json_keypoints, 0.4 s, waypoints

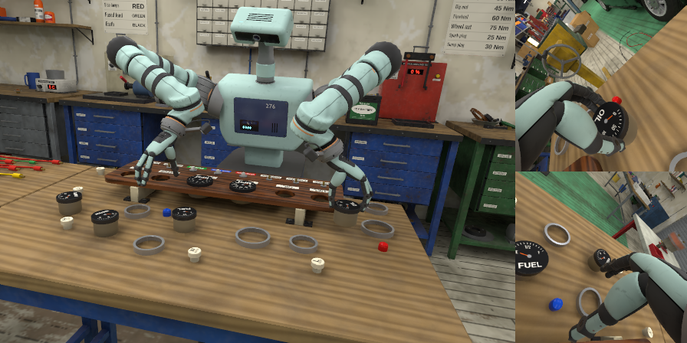R 546 -169 102, -1 -1 -100, 88 -48 -1, 81, tips 13 -10 103, 20 89 104, 5 89 106. L 559 288 99, 0 0 -100, 9 -100 0, 51, tips 13 -8 105, 21 -71 105, 5 -71 105. Base. Camera 1295 215 390, -94 -17 -30, -20 98 6
{"right": {"points": [547.2, -168.4, 221.6, 501.6, -144.8, 102.1, 589.7, -193.3, 101.2], "thumb": [13.0, -10.4, 103.2], "index": [19.6, 88.9, 104.4], "middle": [5.1, 89.2, 105.5]}, "left": {"points": [558.6, 287.5, 218.8, 562.5, 252.8, 98.7, 555.9, 323.0, 98.9], "thumb": [13.3, -7.7, 104.8], "index": [20.6, -71.1, 105.5], "middle": [5.2, -70.5, 105.1]}, "base": [0.0, 0.0, 0.000]}

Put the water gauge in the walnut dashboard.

{"right": {"points": [643.5, -226.2, 210.6, 596.0, -210.3, 90.5, 691.4, -242.5, 90.7], "thumb": [13.2, -10.5, 103.2], "middle": [5.0, 90.0, 105.4]}, "left": {"points": [485.8, 198.2, 246.2, 504.4, 178.9, 125.9, 466.8, 219.8, 126.4], "thumb": [15.2, -38.3, 98.6], "index": [19.1, -54.4, 103.5], "middle": [4.8, -54.7, 101.2]}}
